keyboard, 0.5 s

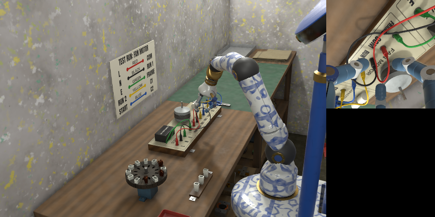R 147 724 1594, -29 94 17, -91 -32 25, 43, tips 0 -28 147, 24 14 147, -28 16 147. Base. Camera 866, -2 41 91, 100 6 0

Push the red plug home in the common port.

> d54 r35 s7 i13 q25 j3 x3
